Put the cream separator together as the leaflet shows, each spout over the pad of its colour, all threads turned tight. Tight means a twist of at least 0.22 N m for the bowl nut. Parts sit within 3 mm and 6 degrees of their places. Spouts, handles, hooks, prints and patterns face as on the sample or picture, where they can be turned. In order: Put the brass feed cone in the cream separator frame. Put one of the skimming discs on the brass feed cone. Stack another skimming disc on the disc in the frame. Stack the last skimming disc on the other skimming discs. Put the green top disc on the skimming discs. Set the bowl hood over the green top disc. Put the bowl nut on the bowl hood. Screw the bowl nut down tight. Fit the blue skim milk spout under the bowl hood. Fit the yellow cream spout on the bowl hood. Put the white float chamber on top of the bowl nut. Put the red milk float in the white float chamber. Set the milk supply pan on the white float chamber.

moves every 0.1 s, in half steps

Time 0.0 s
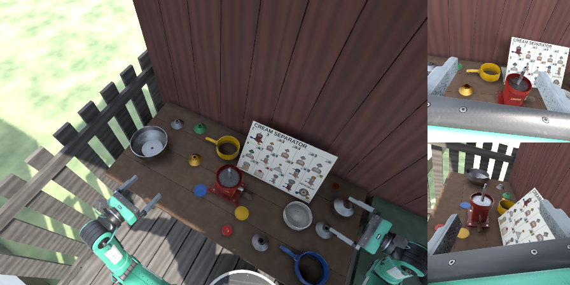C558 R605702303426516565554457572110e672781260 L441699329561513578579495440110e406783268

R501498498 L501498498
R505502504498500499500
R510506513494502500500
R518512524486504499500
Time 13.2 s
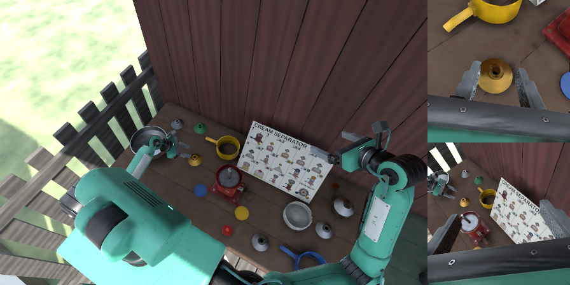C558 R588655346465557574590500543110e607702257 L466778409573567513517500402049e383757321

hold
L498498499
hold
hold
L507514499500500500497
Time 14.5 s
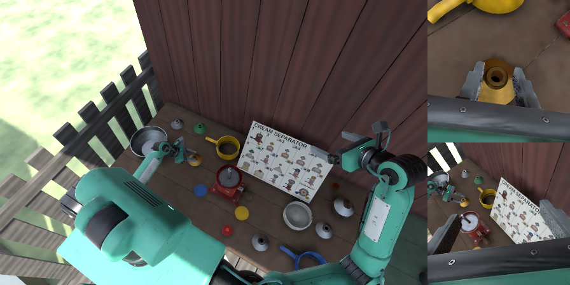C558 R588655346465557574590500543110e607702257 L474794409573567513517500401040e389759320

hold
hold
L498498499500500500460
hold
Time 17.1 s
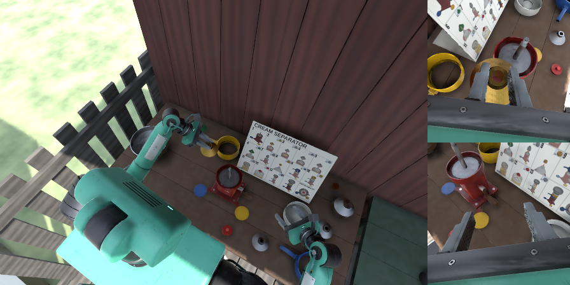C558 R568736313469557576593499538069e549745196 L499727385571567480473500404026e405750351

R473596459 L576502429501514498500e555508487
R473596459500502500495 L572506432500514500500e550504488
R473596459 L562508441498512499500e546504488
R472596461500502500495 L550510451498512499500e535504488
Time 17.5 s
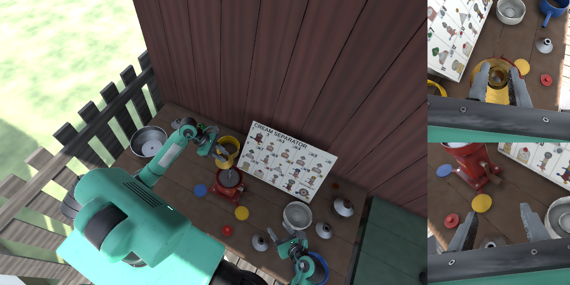C558 R562757304470557577593500536059e530744185 L515728370569567473464500407026e416751348

R472594461 L533510466501510498500e523502492
R474590462498502499497 L519508480501508498500e512502496
R477578467 L506504490e507502499
R481562473500502500500
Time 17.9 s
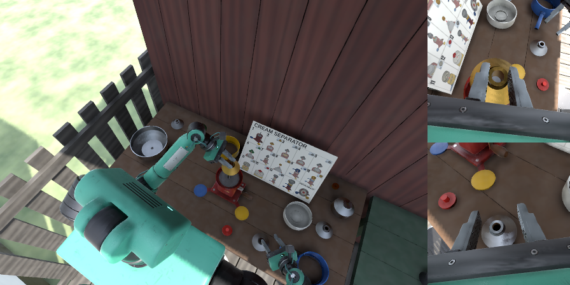C558 R557777296472557577594500535051e517742180 L520730365568567469458500409026e419752347

R488540482 L496498500500500500500
R491522490
R495510496 L498498499
hold
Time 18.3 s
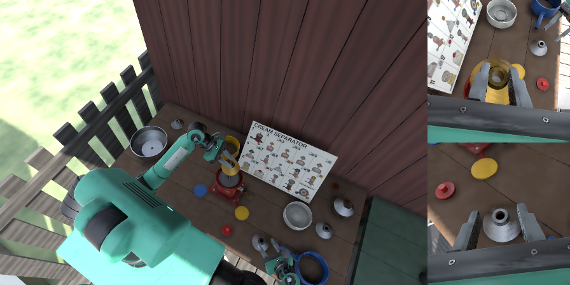C558 R555783294472557577594500534051e514741179 L520730365568567469458500409026e419752347

R499498497
hold
L496500499
L494514500
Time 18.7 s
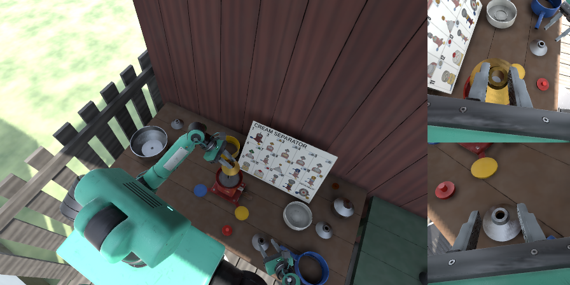C558 R556783293472557577594500534051e514741179 L520731365568567469458500409026e419752347

R497498501 L494530500
L494544498
L496552499e480512475
L498556499e483512472
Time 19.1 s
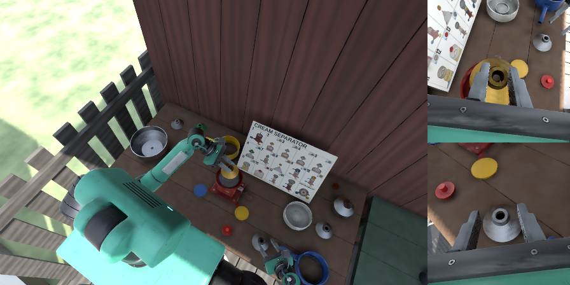C558 R555783294472557577594500534051e514741179 L519741365568567469458500409026e415754343

R498502499500500500494 L498556499e482510476
R494516509 L496556499e480508479
R489528517500500500490 L496554499e484508481
R488534519 L496544499e489506485
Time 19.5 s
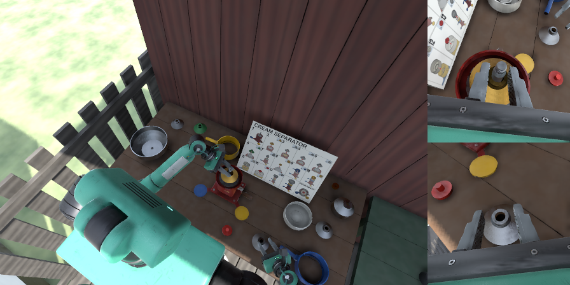C558 R554787296472557577594500534041e513742181 L519752365568567469458501409026e411756338

R489534517 L496534499e492504488
R490528513 L498524499
R491520512 L498516499
R496512505 L496506499
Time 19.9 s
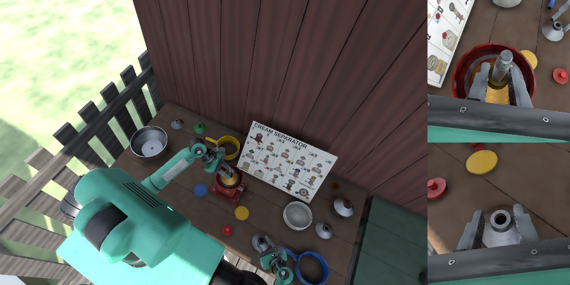C558 R553794299472557577594500534041e512745185 L519759365568567469458500409026e409757336

hold
hold
R498498499499500502460 L499500497500500500517
hold
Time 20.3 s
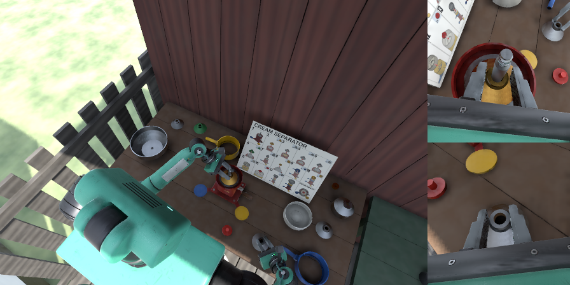C558 R553794299472557577594501534027e513745185 L519759365568566469458500409042e409757336

hold
hold
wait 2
R498484499 L486490503
R498466499 L473480509
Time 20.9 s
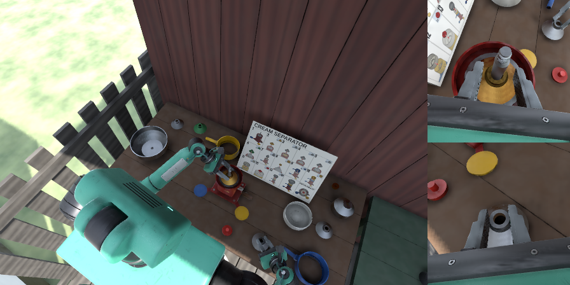C558 R553792299472557577594501534027e513745185 L518758365568567469458500409043e408757336

R497440497501490498500e519492490 L464474516
R495420496501480498500e544490487 L459476522500498500500
R494406498500476500500e562490486 L455488538501488503500
R496398499500476500500e569488489 L452500556501478503500
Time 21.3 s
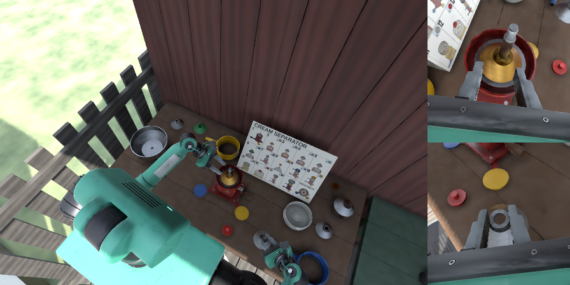C558 R552777299463558573589500545027e521743182 L510754371569567472462500408043e403756338

R497392497502476501500e573486495 L445510573501474503500e465498497
R495392496502474501500e580486499 L441518584501474503503e466496499
R493392495500474500500e585488508 L439524590501472503500e468496500
R494394498500474500500 L440524590501468503500e472496500
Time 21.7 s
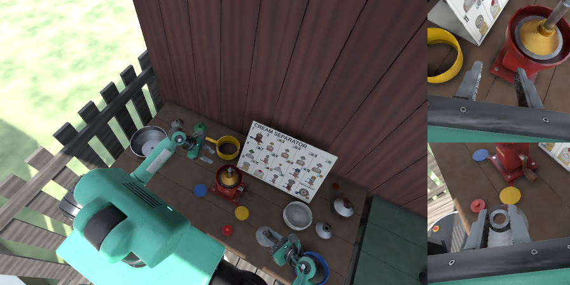C558 R551754298450558564579500561027e538740181 L498758389571569486481500402046e395755338

R494394500502474501500 L439524590501466503500e475496499
R492394503502474501500 L439524590500466504500e480496501
R487396510502472501500 L438524591500468504500e485496505
R484402517502468501500 L438524591500468504500e489496506
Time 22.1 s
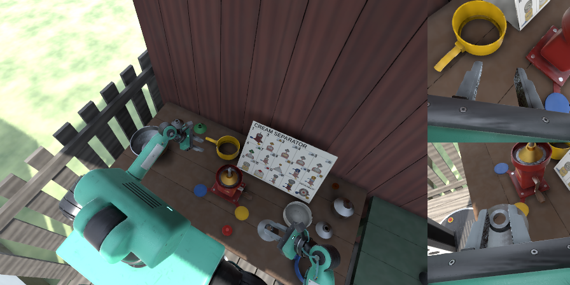C558 R549728300436558551563500578027e559736189 L483765411570571506509500400046e390754338

R481418527502464501500 L438524591500466504500e493496508
R475440535500464500500 L439522590501466503503e496494511
R470466544500464500500 L437524589501466503500e499494514
R467486551502464501500 L435524588500468504500e502494518
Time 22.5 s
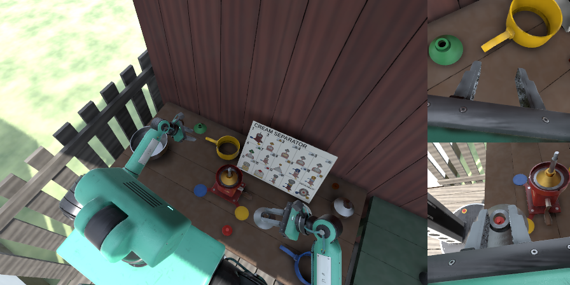C558 R543718308425558532539501592027e580732208 L470771432565573523534500406049e389753340

R462500562502466501500 L435524588499468504500e506492522
R458506574503466499500 L437522589499466504500e509490525
R456510584501468498500 L437524589499466504500e510490528
R454512587501470498500e500508636 L437524589499468504500e513488531
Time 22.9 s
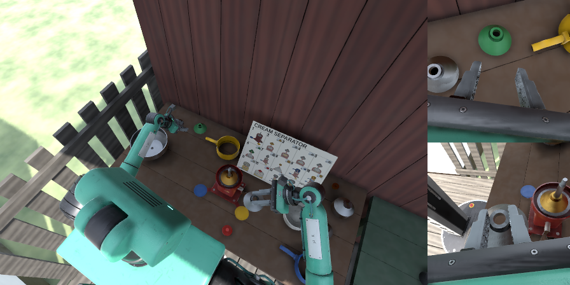C558 R536720323419557514517500598027e585735236 L458776449556575535553500415049e391751346

R454514587500474500500e496498623 L436522586499468504500e515486534
R455516586502476501500e503482611 L440520581499468504500e516484536
R455518586503478499500e496480608 L447518567499472502500e516484535
R457518586503480499500e481484608 L459514555499478502500e514486529
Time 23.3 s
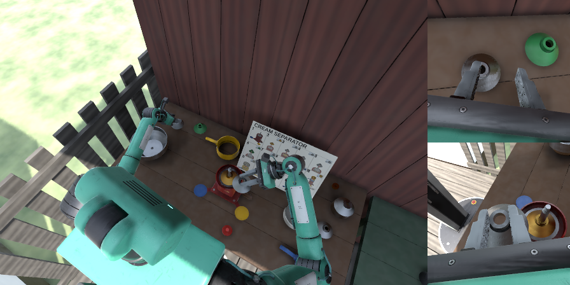C558 R525725345418558496495500600027e584733262 L444781469545576546573499431049e393748353

R456518584500478500500e484474606 L473508536501484503500e511490522
R459518581500478500500e483466603 L484502519501492503500e507494514
R466514568502480501500e489460588 L493500506500496500500
R473512552502482501500e489464571
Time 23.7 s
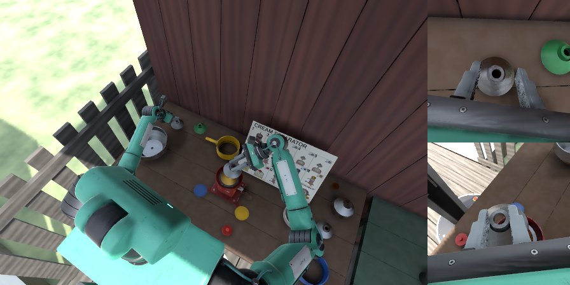C558 R517729362420557482479500598027e581726284 L441783473541577549577500436049e395746356

R484508535502488501500
R493504519502494501500
R498500506
L501496498
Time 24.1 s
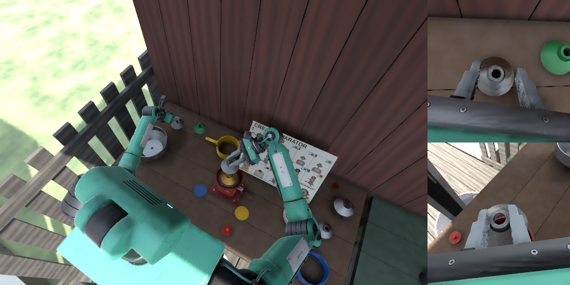C558 R515730366421557479474499597027e579723291 L441783473541577549577500436049e395747356

hold
R499498497
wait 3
L501496496
hold
L501496496
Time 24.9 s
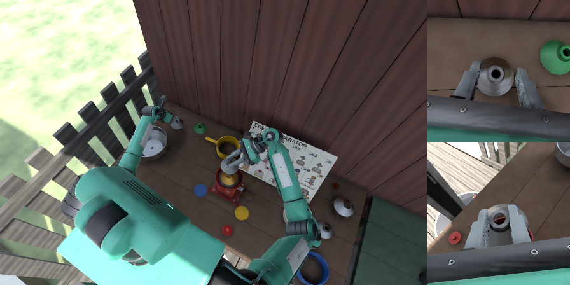C558 R515730366421557479474499597027e579723291 L441782473541577549577500436049e395747356

hold
hold
R501514496498500499500
R502532494496500500500 L499496497
R500546496
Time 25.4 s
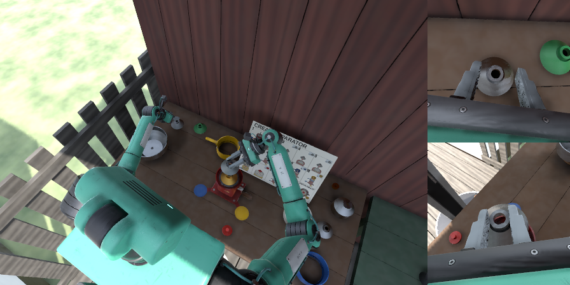C558 R515733365421557478474501597027e578724290 L441782473541577549576500436049e395747356

R499552497
R501554498
R501554498 L501500498500500500496
R501554498 L504516501
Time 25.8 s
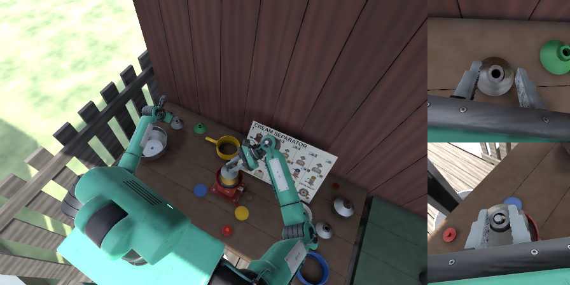C558 R515746365421557478474501597027e576727288 L441782473541577549577500436049e395747356

R501552496 L507532503502500501492
R501548498 L509542506
R500534500 L509540506
R498522499 L507532505
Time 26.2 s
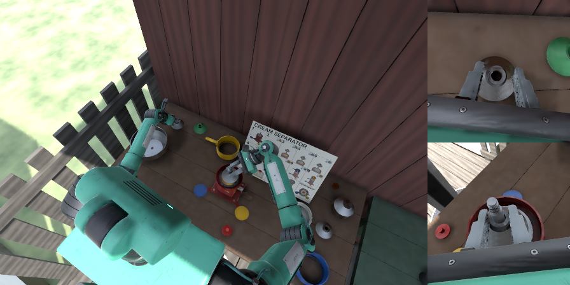C558 R516756365421557478474502597027e575730287 L443791475541577549576500436041e397746357

R498516499 L506524502
R498508499 L502512501
hold
L499498497
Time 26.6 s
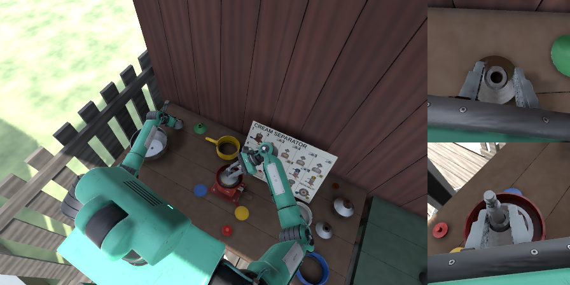C558 R516758365421557478474501597027e574730287 L443795475541577549576500436041e398746358

R499500497500500500516 L499498497500500500460
hold
hold
hold
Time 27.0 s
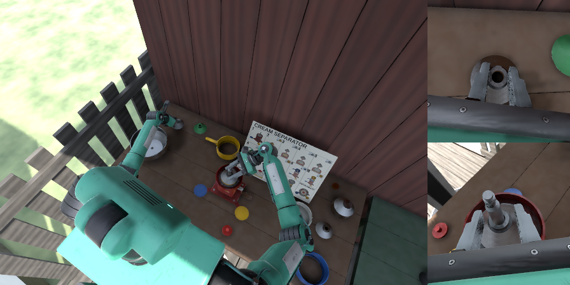C558 R515758365421557478474502597043e574730287 L443795475541577549576500436025e398746358

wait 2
R501498498
R503496499 L501494498
R513490501 L501482496
R525482503 L503466493e504500500
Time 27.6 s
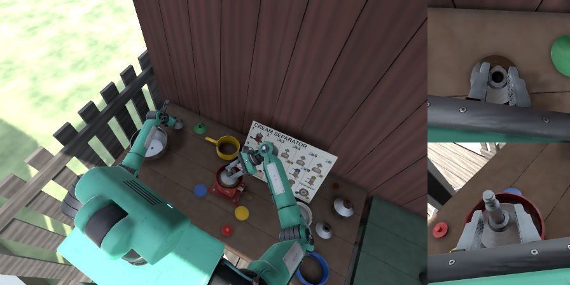C558 R516758365421557478474502597043e574730287 L443794475541577549576500436025e398746358

R535476505 L513450479500502500500e502504490
R541476505500502500500 L526436461500506500500e496510483
R542484497500512500500 L539430446500506500500e495514474
R542496487500522500500 L547428435500506500500e500516472
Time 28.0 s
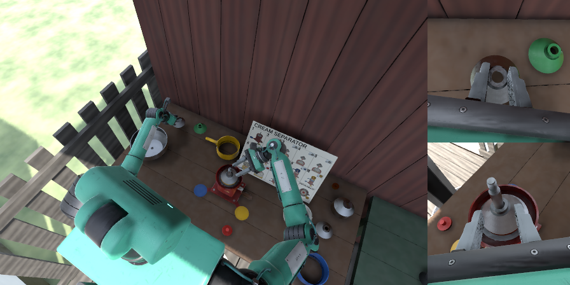C558 R525753367420557481478502597043e578727286 L448781468542577548575500434025e397749353

R558506474500530500500 L552428428500508500500e503514471
R573514462502534501500 L553432426500508500500e506514474
R575518459502536501500 L553434426500508500500e508512480
R568520460500536500500 L553434426500510500500e511510483
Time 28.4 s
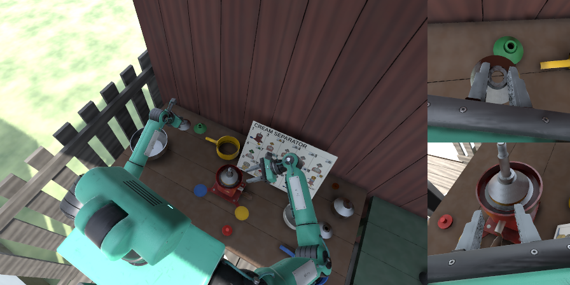C558 R539756360418557501502501600043e586730267 L459766452545577546571501430025e397752346

R564520463500536500500 L553434426498510499500e515506489
R562520462500538500503 L553434426498508499500e518506492
R564518463500538500500 L552434428500508500500e521504496
R564518463500536500500 L552434428500510500500e525504497
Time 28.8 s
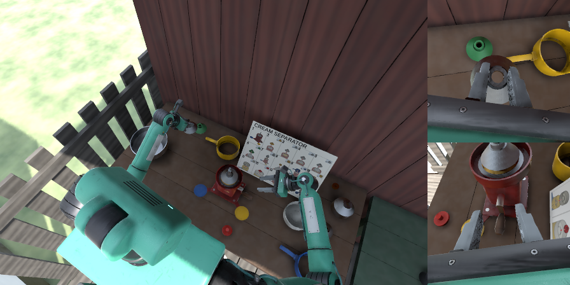C558 R553761352422557524530501595046e590730247 L470752437547577543566501425025e400753344

R564520463500536500500 L552434428500510500500e524500505
R564520463500536500500 L552434428500508500500e497490525
R566518464501536498500e498494424 L550434427499506497500e476478544
R565518461501536498500 L550436427499508497500e477472551
